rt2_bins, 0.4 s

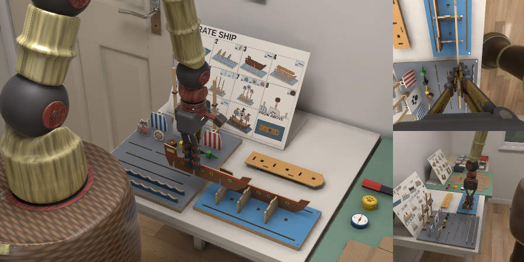R 479 11 108, -1 1 -100, -98 -20 0, 3. Base. Camera -508 -922 1207, 59 55 -59, 67 -74 -2

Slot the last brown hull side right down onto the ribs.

0 140 51 133 128 128 128 255 128 128 128
